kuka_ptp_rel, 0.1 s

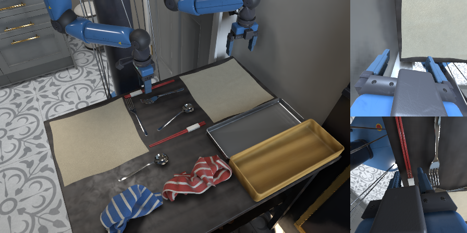R joints -43 -9 105 0 -96 -50, 300 -14 24, 0 0 -100, 100 5 0, 44. L joints 37 -4 113 0 -109 -45, 339 413 100, 0 0 -100, -13 -99 0, 94. Torso joints 704. Base. Camera 1102 -251 790, -59 27 -76, 43 90 -1

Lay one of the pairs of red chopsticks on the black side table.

R: PTP_REL {A1 0.00, A2 -0.01, A3 -0.41, A4 0.00, A5 0.43, A6 0.00}
R: GRIP(34.0)
